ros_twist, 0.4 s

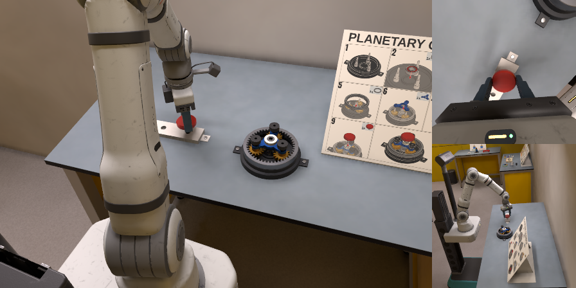R 467 142 57, 0 0 -100, -82 -58 0, 52. Camera -187 -273 710, 64 33 -70, 39 -92 -7

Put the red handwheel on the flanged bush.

twist: {linear: {x: 0.036, y: -0.130, z: 0.093}, angular: {x: 0.00, y: -0.01, z: -0.02}}
gripper: {position: 0.042}
